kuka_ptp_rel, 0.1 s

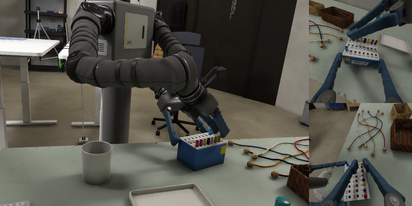R joints 51 45 -34 64 -112 92 -91, 676 -328 108, 30 66 -69, 91 -42 0, 16. L joints 62 -21 -89 59 30 -72 -87, 592 -330 59, 74 -34 -57, -42 -91 0, 119. Camera 887 -1041 372, -51 82 -27, 83 54 8

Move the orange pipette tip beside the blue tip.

R: PTP_REL {A1 -0.24, A2 -0.09, A3 -0.01, A4 -0.18, A5 0.11, A6 -0.28, A7 -0.20}
L: GRIP(108.0)
